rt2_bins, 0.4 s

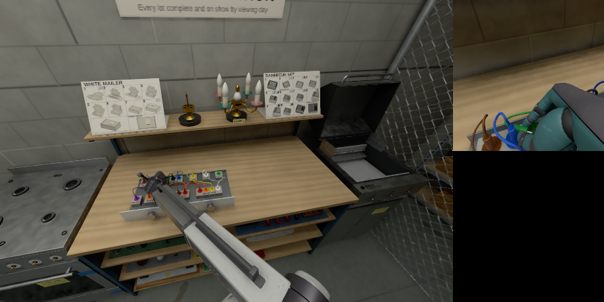R 827 443 49, 42 57 -71, 79 -61 -2, 0, tips 16 38 122, 16 60 122, 7 33 79, -8 29 70, -17 30 62. Base. Camera 38 152 825, 77 -18 -61, -23 -97 0

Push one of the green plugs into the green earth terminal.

0 128 128 126 144 147 128 255 129 130 127 129 125 127 128 128 126 128 128 126 128 128 127 128 128 128
